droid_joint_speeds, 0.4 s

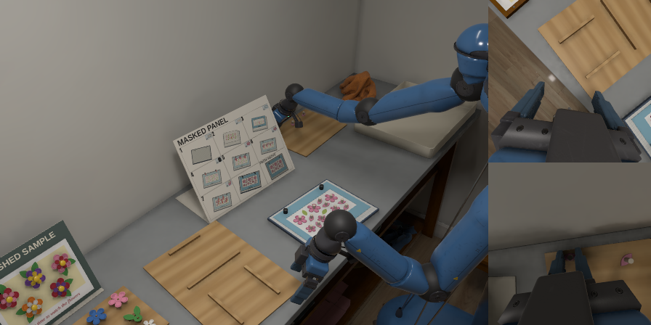R joints 35 50 41 1 -63 -3, 675 -625 28, 39 -25 -89, -54 -84 0, 22. L joints 7 15 121 2 -111 -3, 547 262 123, 42 2 -91, 5 -100 0, 94. Torso joints 599. Base. Camera 536 1093 1107, 13 -80 -59, -99 -12 -4

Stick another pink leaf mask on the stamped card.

[0.00, 0.00, 0.00, 0.00, 0.00, 0.00, 1.00, 0.00, 0.00, 0.00, 0.00, 0.00, 0.00, 0.00, 0.000, 0.000, 0.000, 0.000]
